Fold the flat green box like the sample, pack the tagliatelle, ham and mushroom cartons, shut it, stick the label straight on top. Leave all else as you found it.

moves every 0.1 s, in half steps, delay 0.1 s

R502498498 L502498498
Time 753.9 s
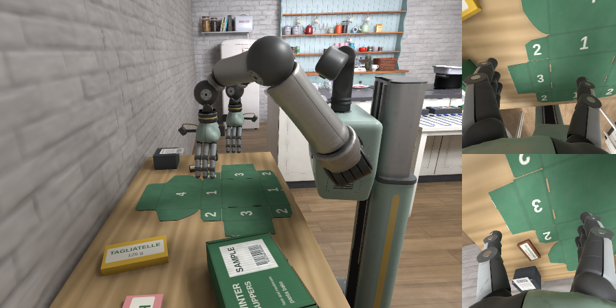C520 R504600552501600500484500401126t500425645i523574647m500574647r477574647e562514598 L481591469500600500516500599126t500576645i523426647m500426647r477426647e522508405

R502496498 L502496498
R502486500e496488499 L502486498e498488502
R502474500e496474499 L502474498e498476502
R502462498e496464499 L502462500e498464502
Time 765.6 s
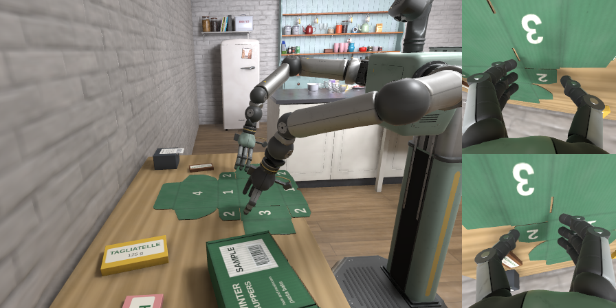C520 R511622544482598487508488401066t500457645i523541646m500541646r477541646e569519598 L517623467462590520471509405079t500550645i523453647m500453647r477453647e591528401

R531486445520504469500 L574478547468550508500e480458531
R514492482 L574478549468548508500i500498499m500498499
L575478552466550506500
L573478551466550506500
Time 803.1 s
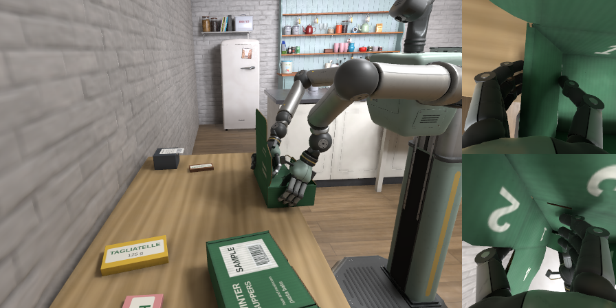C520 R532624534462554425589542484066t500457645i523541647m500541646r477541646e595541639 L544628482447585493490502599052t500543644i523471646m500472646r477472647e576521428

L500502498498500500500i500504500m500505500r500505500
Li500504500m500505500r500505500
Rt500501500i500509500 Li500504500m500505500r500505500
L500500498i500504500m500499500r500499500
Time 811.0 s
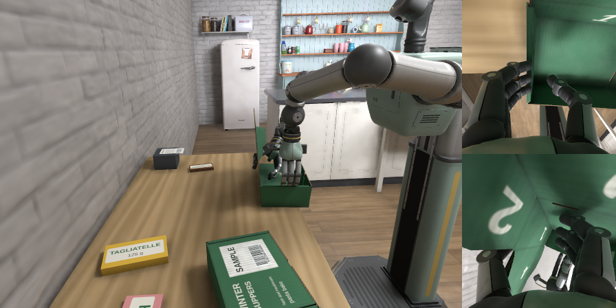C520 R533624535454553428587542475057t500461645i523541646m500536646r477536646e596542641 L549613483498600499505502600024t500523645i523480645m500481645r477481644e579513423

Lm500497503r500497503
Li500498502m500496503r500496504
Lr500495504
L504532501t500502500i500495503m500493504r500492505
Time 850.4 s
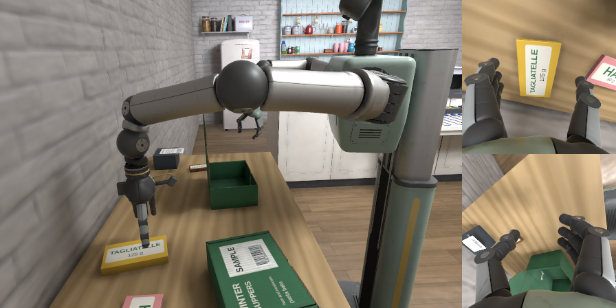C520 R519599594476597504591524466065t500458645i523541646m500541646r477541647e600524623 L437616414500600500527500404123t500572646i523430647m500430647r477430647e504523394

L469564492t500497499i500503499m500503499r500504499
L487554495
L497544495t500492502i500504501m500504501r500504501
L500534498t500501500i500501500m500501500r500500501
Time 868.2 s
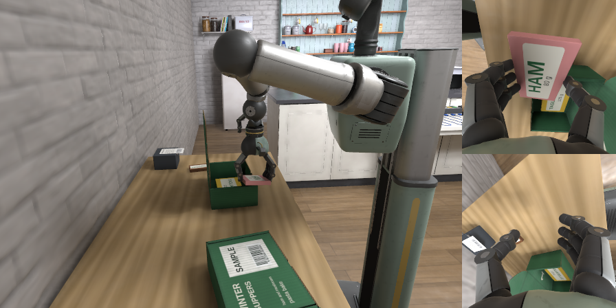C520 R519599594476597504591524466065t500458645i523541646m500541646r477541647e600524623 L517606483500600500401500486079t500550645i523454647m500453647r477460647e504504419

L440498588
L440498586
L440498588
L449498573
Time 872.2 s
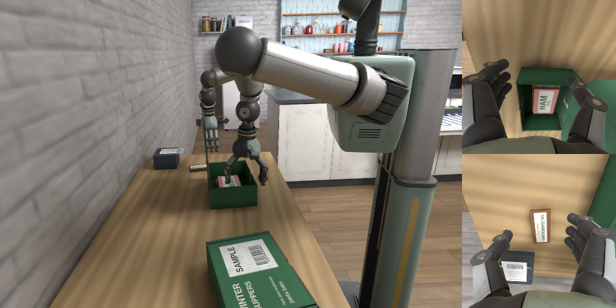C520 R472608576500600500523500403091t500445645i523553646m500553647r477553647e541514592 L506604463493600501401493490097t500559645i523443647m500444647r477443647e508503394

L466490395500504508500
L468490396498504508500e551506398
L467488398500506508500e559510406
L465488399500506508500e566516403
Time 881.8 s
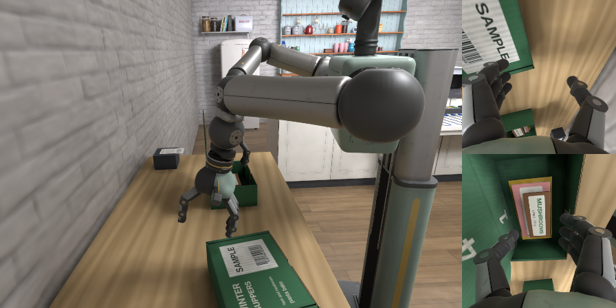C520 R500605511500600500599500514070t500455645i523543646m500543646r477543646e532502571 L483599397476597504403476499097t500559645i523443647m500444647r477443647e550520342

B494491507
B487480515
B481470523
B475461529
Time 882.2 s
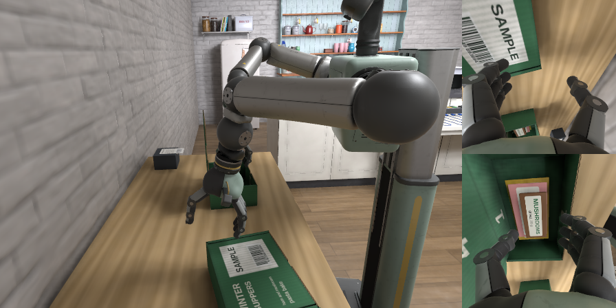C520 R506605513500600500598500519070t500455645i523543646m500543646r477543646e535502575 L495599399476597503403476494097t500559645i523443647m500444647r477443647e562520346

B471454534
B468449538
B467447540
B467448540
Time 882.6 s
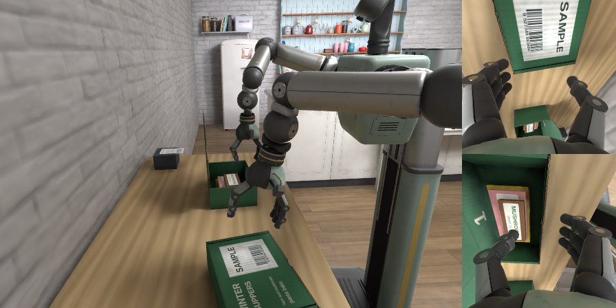C520 R518604520500600500596500529070t500455645i523543646m500543646r477543646e541502584 L520599405476597500404476484097t500559645i523443647m500444647r477443647e594520361

B468449539
B470453536
B473458532
B478466526
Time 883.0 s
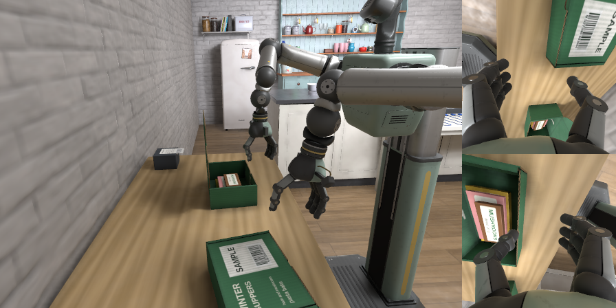C520 R530604528500600500592500539070t500455645i523543646m500543646r477543646e545502594 L544599414476597498406476474097t500559645i523443647m500444647r477443647e623520378

B485475518
B491485511
hold
hold
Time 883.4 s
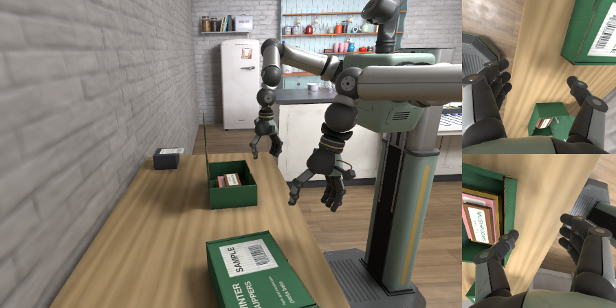C520 R534605532500600500590500543070t500455645i523543646m500543646r477543646e546503597 L552599418476597497408476470097t500559645i523443647m500444647r477443647e632520385

hold
hold
hold
hold
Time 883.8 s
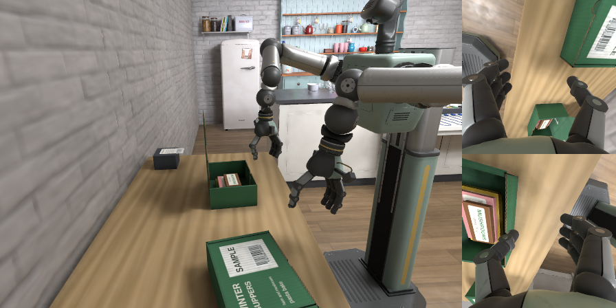C520 R534604530500600500590500543070t500455645i523543646m500543646r477543646e546502597 L552599417476597497408476470097t500559645i523443647m500444647r477443647e633520385

hold
hold
hold
hold
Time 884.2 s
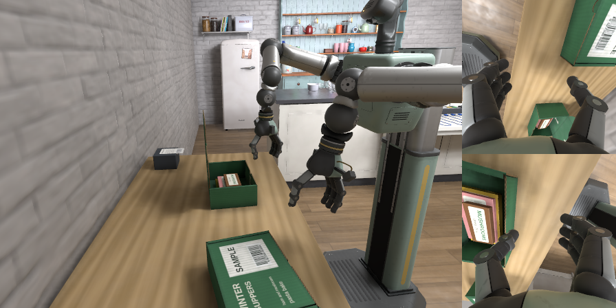C520 R534605531500600500590500543070t500455645i523543646m500543646r477543646e547502597 L552599417476597497408476470097t500559645i523443647m500444647r477443647e632520385

R462474515495512503500t500503500i500497500m500497500r500497500 L464480528502502500500t500497500i500502500m500502500r500501500
R424450526493524507500t500506500i500494500m500494500r500494500 L424464554504504503500t500493500i500505500m500506500r500505500
R406444530490528508500t500510500i500491500m500490500r500491500 L408460565502506500500t500490500i500509500m500509500r500508500
R406444530490530508500t500501500i500499500m500499500r500499500 L408462563502506500500t500489500i500511500m500511500r500511500
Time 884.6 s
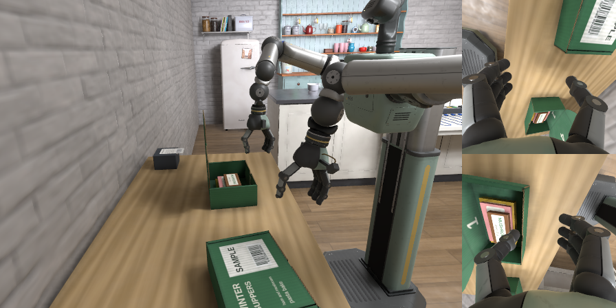C520 R520596534496600496596505529060t500460645i523538646m500538646r477538646e548500603 L538593426476597499407476472087t500553645i523448647m500448647r477447647e618512390

R411442527492530509500t500505500i500498500m500498500r500498500 L410460562504504503500i500512500m500511500r500511500e415456546
R413442526492528509500t500501500i500499500m500499500r500499500 L415460559505504503500t500494500i500512500m500512500r500511500e420460551
R415444528492524511500t500505500i500495500m500495500r500495500 L415458559505506503500t500495500i500512500m500512500r500511500
R412444531491518513500t500505500 L410458562504506503500t500494500i500511500m500511500r500512500
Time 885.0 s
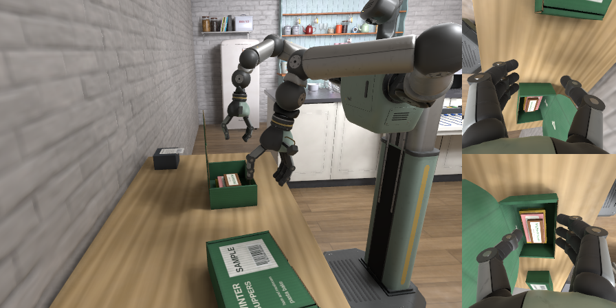C520 R497583540487599490599514506053t500464645i523535646m500534646r477534646e550497606 L516584441474597504406476476064t500545645i523463647m500464647r477462647e600503400

R409446535491512513500t500501500i500499500m500500501r500500501e506486501 L408460563504504503500t500493500i500505500m500505500r500505500
R411448537489508512500t500505499i500498500m500498500r500498500e505488497 L410462562504504503500t500491500i500504500m500504500r500505500
R411446535489508514500t500501500i500499500 L411458560503506505500t500490500
R420450533491506513500t500502500m500498500r500498500 L415460559504506503500t500498499i500503499m500503499r500504499
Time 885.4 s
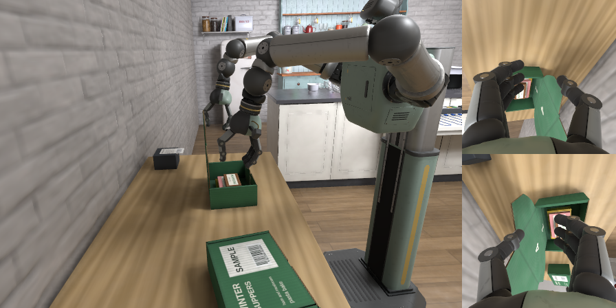C520 R479573547479596485598522499048t500467645i523533646m500533647r477533647e551495607 L497577453473596507406475478052t500537645i523468647m500468647r477467647e584498416

R451466521496504509500t500506499i500497499m500496499r500496499 L411458560504504503500t500499500i500501500m500501500r500502500
Rt500501500i500499500m500499500r500499500 L417462557504504503500t500498500r500501500
Ri500499500 L452478535t500496500i500501500m500501500r500501500
Rt500498501 Lt500492499i500503500m500503500r500503500
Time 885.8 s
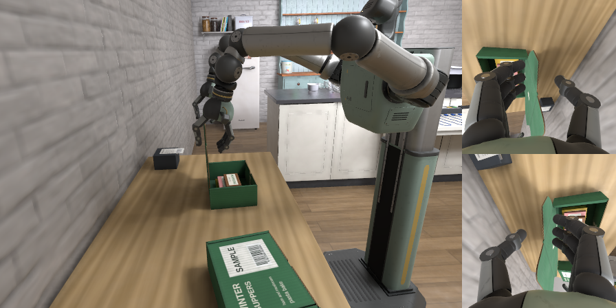C520 R472569550475595483597525497044t500469644i523531646m500531646r477531646e551494606 L481570465473596510405476480048t500535645i523469647m500469647r477469647e572497434

L503496496t500498500i500499500m500499500r500500499
Li500499500m500499500r500499500
hold
hold
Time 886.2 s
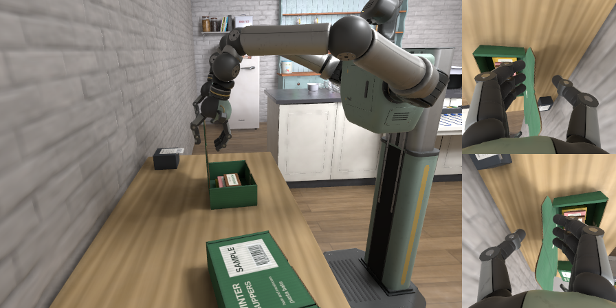C520 R472569549474595483597526497046t500467645i523531646m500531646r477531646e552494606 L481570464472596510405475480045t500532645i523469647m500469647r477469646e572497434

R500500500 L502500500
R500500498 L502500498
hold
hold
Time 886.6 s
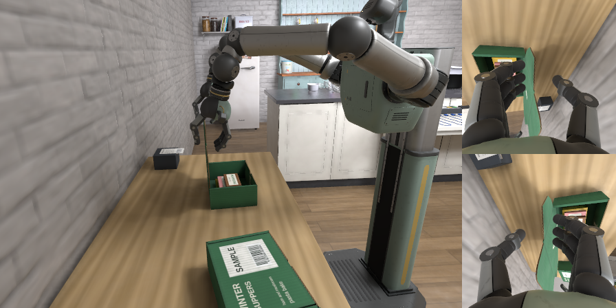C520 R472569549474595483597525497046t500467645i523531646m500531646r477531646e551494605 L480570464472596510405475480045t500533645i523469647m500469647r477469647e572497434

hold
hold
R502530500500498492500t500504499i500497500m500497500r500497500 L504530509502500492500t500496500i500503500m500503500r500504500
R502562500501498484500t500507499i500494500m500493500r500493500 L505562517503500484500t500493500i500507500m500507500r500507500
R500572498502498482500t500511500i500491500m500490500r500490500 L499572516502500482500t500490500i500510500m500510500r500510500
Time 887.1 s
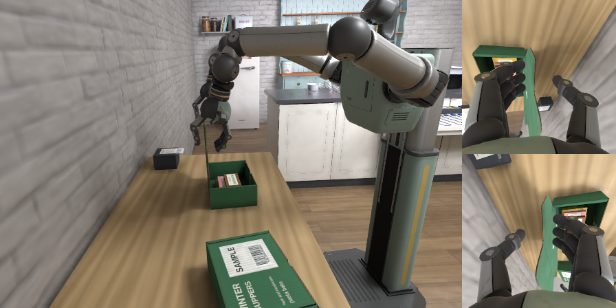C520 R472573549479596483598521498044t500469645i523530646m500530646r477530646e549498602 L481574465476597511404479480043t500531645i523470647m500470647r477470647e569501437

R499556496501500484500t500507500m500493500r500493500 L496556509501500486500t500498500i500501500m500501500r500501500
R503530496t500503500i500499500m500499500r500499500 L503530505502500492500t500495499i500502500m500502500r500502500
R507506497500500498500i500500501m500499500r500499500 Lt500499500i500501500m500501500r500502500
R508494500t500503500i500497500m500496500r500496500 Lt500495500i500505500m500505500r500505500
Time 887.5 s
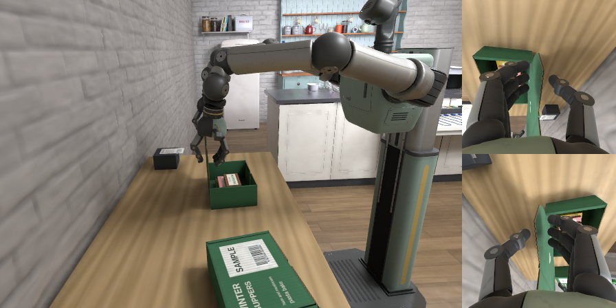C520 R471584548488598484599512498029t500476645i523524646m500523647r477523646e546502597 L480585467485598512403488480032t500525645i523475647m500475647r477475647e566505442

Rt500504500i500496500 Li500505500m500505500r500505500
Rt500501500i500499500m500499500r500499500 Lt500499500i500501500m500501500r500501500
Rt500505499i500497500m500498500r500498500 Lt500495498i500503499m500503499r500503499
Rt500501500i500499500m500499500r500499500 L502500500t500499500i500501500m500501500r500502500
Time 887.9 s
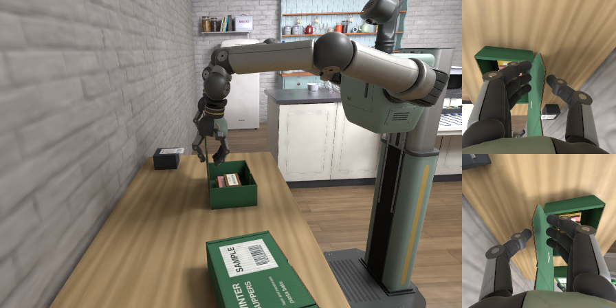C520 R472584548488598484599512498024t500478645i523521646m500520646r477520646e547502597 L481585467485598512403488480025t500522645i523479647m500479647r477480647e566505442

Rm500499500r500499500 L504500501t500498500
Rt500505498i500497499m500497499r500497499 Lt500495499i500503500m500502500r500503500
Rt500500501i500499500m500499500r500499500 Lt500490497i500505499m500505499r500505499
Rt500504499i500498499m500498499r500498499 Lt500501501i500501500m500501500r500499500
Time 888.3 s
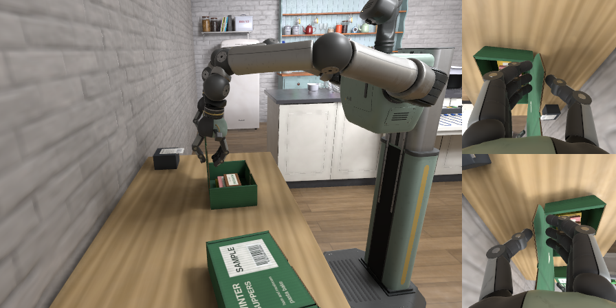C520 R472584548488598484599512498019t500481644i523519646m500518646r477518646e547502597 L481585467485598512403488480019t500518644i523482646m500481646r477483646e566505442

Rt500498501i500500501m500501500r500501500 Lr500498500
Rt500501501i500498501m500498501r500498501 Lt500501502i500502501m500501501r500502501
Rt500503501i500496501m500497501r500497501 L504496499t500497500i500504500m500504500r500504500
Ri500495500 Lt500495500i500505500r500505500
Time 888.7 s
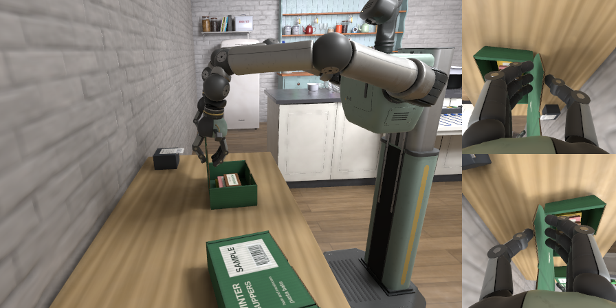C520 R472584548488598484599512498017t500482645i523517647m500517647r477517647e547502597 L481585467485598512403488480016t500517645i523484647m500484647r477484647e566505442

Rt500505500i500494500m500495500r500495500 Lt500495500i500505500m500505500r500505500
Rt500505500i500494500m500494500r500494500 Lt500496500i500505500m500504500r500505500
Rt500505500i500494500 Lt500495500i500505500m500504500r500505500
Rt500505500i500494500m500494500r500494500 Lt500495500i500505500m500505500r500505500
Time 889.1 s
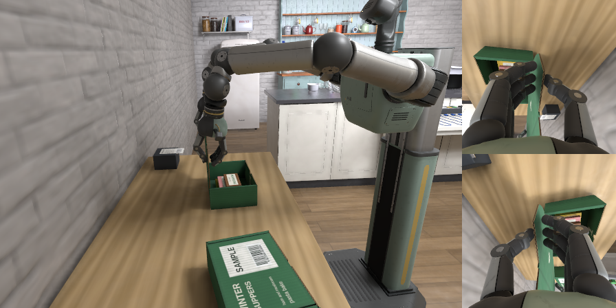C520 R472584548488598484599512498008t500487645i523512647m500512647r477512647e547502597 L481585467485598512403488480007t500513645i523489647m500488647r477489647e566505442

Rt500505500i500494500m500494500r500494500 Lt500495500i500505500m500505500r500505500
R510498500498516500500t500505500i500495500m500494500r500494500 L509498504502484500500t500501500i500505500m500505500r500501500
R521498496494546499500t500506497i500497498m500497498r500496498 L520500510506454501500t500499500i500501500m500501500r500502500e507502475
R528500493492564498500t500519490i500492495m500492495r500490495 L528502514508434500500t500487494i500506497m500505498r500508497
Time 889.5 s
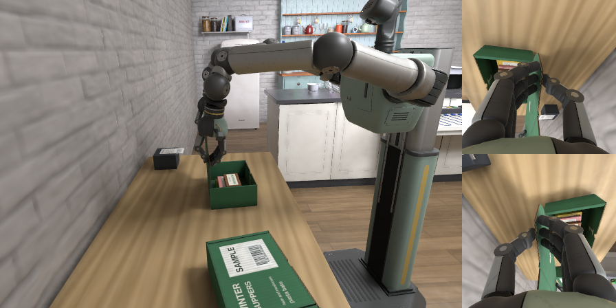C520 R473584548487598485599512488000t500489646i523506647m500507648r477508648e547503600 L481585467484598512405488470001t500512646i523494647m500493647r477491647e567505438

R531500490492570500500t500529481i500487492m500486492r500484491 L529500518508426500500t500474486i500511494m500511494r500513494
R527498485492572500500t500530479i500486492m500484491r500482490 L526500522510426502500t500467479i500515492m500515492r500519491
R526496481490572500500t500530480i500486493m500484492r500482490e498508502 L524498523510426502500i500513493r500519490e502504490
R523496476490570500500i500486494e498496489 L517498526510426500500m500515492r500520490e500492508
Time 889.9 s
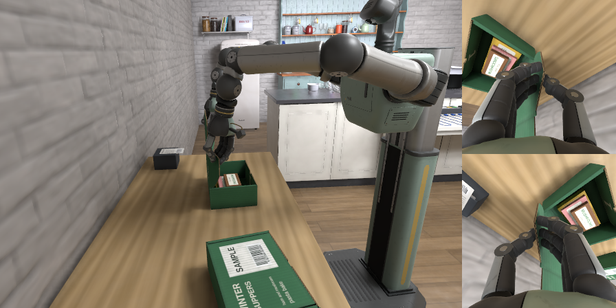C520 R478584546479597488579509439000t500491644i523504645m500506646r477508647e547505605 L487585471477597507436490424000t500509645i523497645m500494646r477492647e570506432

R520496473490572500500r500482491e498488477 L514496531510424500500e495484524
R516496471490572500500e499482465 L510496533510426502500e490486531
R514494468488572500500e500480457 L506498532510426502500e486486538
R512496470490570500500e499486455 L502498531510426502500e484486548
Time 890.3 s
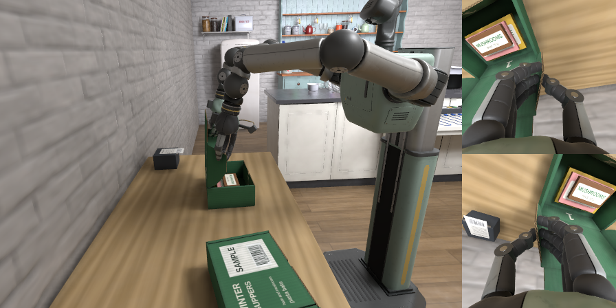C520 R482584541475597494535503407000t500492644i523505646m500506646r477507647e547501600 L489585476475597500486497401000t500509644i523496645m500494646r477493647e568503437

R510498471490570500500e498490451 L500496533510426502500e483490554
R520504480491552506500e501490476 L513504525507442507500e493494525
R544518494495524517500e503496525 L542518516501474516500e511498478
R560528504495506534500e506504554 L561530510498492530500e521504445
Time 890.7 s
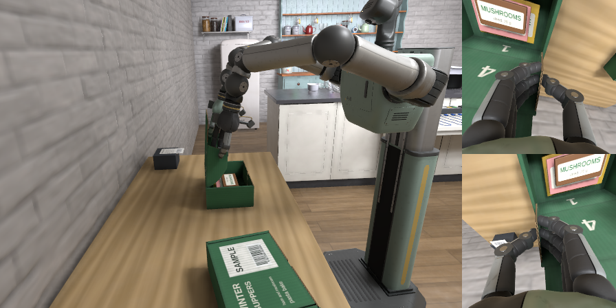C520 R485585537471596499493497400000t500492644i523505646m500506646r477507647e548499598 L491586482472596493532503405000t500509644i523496645m500494646r477493647e568500440

R562534506495500548500 L566538507495498546500
R560544506493500554500 L562548506493500554500i500515492m500515493r500518491
R552554506493500558500 L554556505493500556500
R544558505493500558500 L546562503493500556500
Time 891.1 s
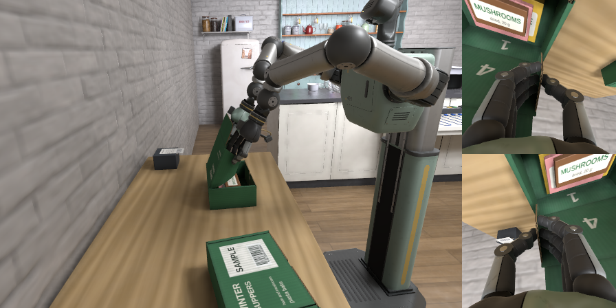C520 R498593538439579496494490401000t500492644i523505646m500506646r477507647e548503605 L503594484440579489531510405000t500509644i523496645m500494646r477493647e571505431

R536562505495500556500e470558425 L538564502491498555500e457562551
R528554502495500548500e472568405 L531558500493498547500e451572570
R517530497497498526500r500481490 L518534502497500526500e470550547
R507508497500500508500 L506510501498500508500
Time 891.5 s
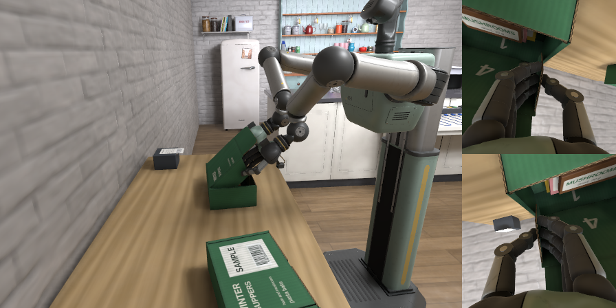C520 R504605539415551491500483401000t500492644i523505646m500506646r477507646e543515591 L510606485415551486525517405000t500509644i523496645m500494646r477493647e563517441

hold
hold
R502496498t500520489i500490495m500490495r500488494
Rt500505498i500497499m500497499r500497499
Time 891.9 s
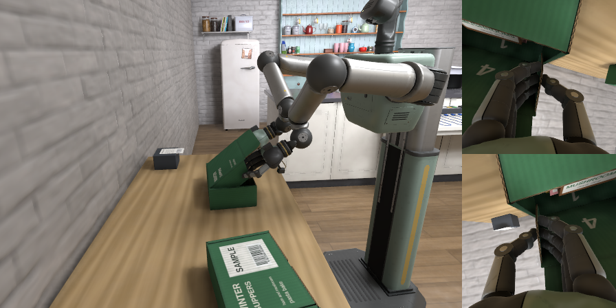C520 R505605539414551492499484401000t500492644i523506646m500506646r477507646e543515590 L510606485414550486525516405000t500509644i523496645m500494646r477493647e563518441

Rt500499500i500501500m500501500r500501500
R506494501500500498500
R522482504500500490500t500500499i500501500m500501500r500501500e509456504
R541470508502500480500t500500499i500501500m500501500r500501500e516432511
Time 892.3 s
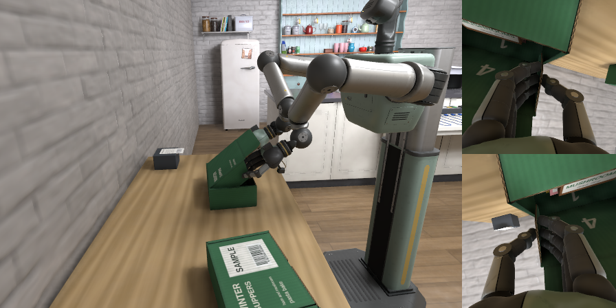C520 R505604539415552492499484401001t500489645i523506646m500507646r477509647e543511590 L510606485414550486525516405000t500509644i523496645m500494646r477493647e563518441

R555462511505498474500t500498499i500504500m500504500r500503499e517446538
R551464518508496471500t500494499i500510500m500508500r500508499e517466567
R525478550518484473500t500490500i500512500m500511500r500511500e528478616
R499490577529470477500t500487500i500514500m500513500r500512500
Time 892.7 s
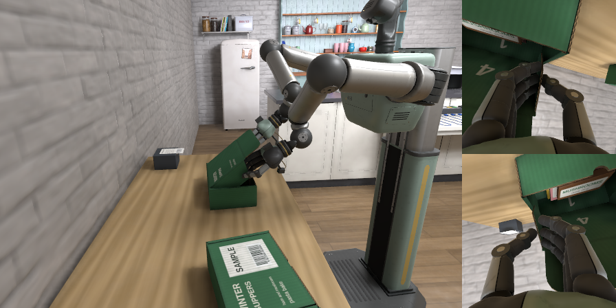C520 R515597542427567493500489401009t500485644i523512646m500512646r477513646e548502604 L510606485414550486525516405000t500509644i523496645m500494646r477493647e563518442

R489484586533464478500t500487501i500513501m500513501r500512501
R489466577533462478500t500487500i500513500m500513500r500512500
R490436551528464481500t500487500i500512500m500512500r500512500
R491410527522468482500t500487500i500512500m500512500r500512500
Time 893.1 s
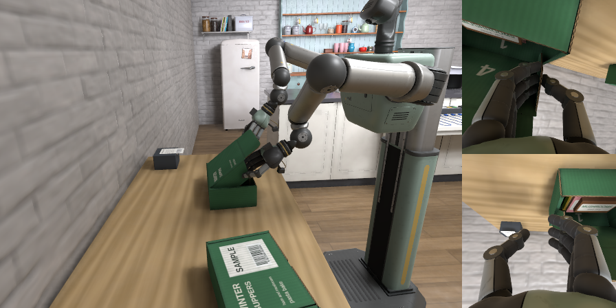C520 R513590560442581492530512405042t500470645i523529647m500529646r477529646e560498631 L510606485415550486525516405000t500509644i523496645m500494646r477493646e563518441

R491396515522472482500t500487500i500512500m500512500r500512500e543448521
R490400510522474484500t500487500i500512500m500512500r500512500e535438497
R486422479524464484500t500487500i500512500m500512500r500512500e511442464
R481456439530448483500t500487500i500512500m500512500r500512500e479454422
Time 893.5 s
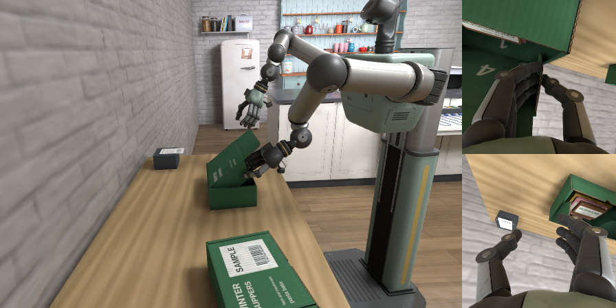C520 R511571562453588493549520415066t500457645i523541647m500541647r477541647e568486632 L510606485415550486525516405000t500509644i523496645m500494646r477493647e563518441

R477474412532440482500t500487500i500512500m500512500r500512500e464462393
R478478406532440482500t500487500i500512500m500512500r500512500e465470381
R479478408532438484500t500486500i500512500m500512500r500512500e472474374 L502500498
R480478406530438483500t500487500i500512500m500512500r500512500e480478364
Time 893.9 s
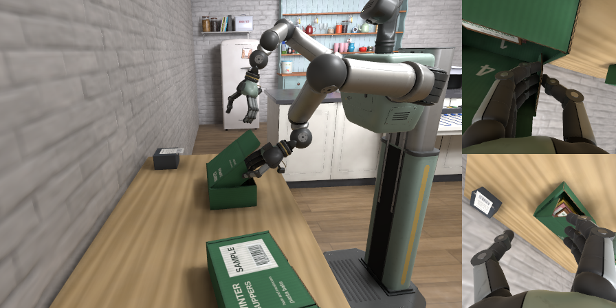C520 R505565542470595498587527458098t500441645i523557647m500557647r477557647e561479607 L510606485415550486525516405000t500509644i523496645m500494646r477493647e563518442

R486498407521454488500t500488500i500512499m500512500r500512500
R496526407511480496500t500489500i500511499m500512499r500512499 Lt500471482i500516492
R501544411t500494501i500509500m500509500r500509500
R501548413500498500500t500494500i500506500
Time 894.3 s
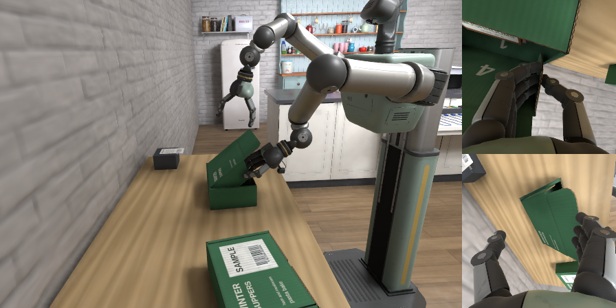C520 R504569521475597503595525479126t500428645i523572647m500572646r477572646e557480582 L510606485414550486525516405000t500509644i523496645m500494646r477493647e563518442

R502534437
R503512476498500502500
hold
Ri500497501
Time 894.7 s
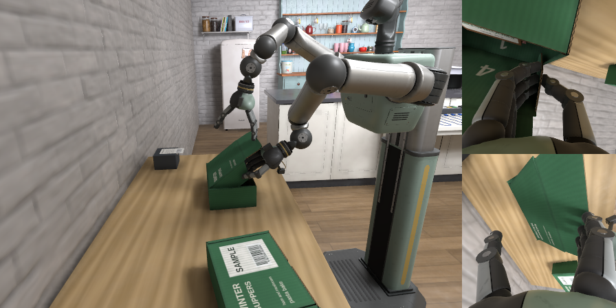C520 R504573513476597502595524480126t500425645i523576646m500574647r477574647e556484575 L510606484415550486525516405000t500509644i523496646m500494646r477493647e563518442

hold
R499502504 Lt500481490i500510495m500509496r500511495
R497508505499502506500i500496502 Lt500497498i500502499m500502499r500502499
R494512509498502508500 Lt500501500i500499500m500499500r500499500
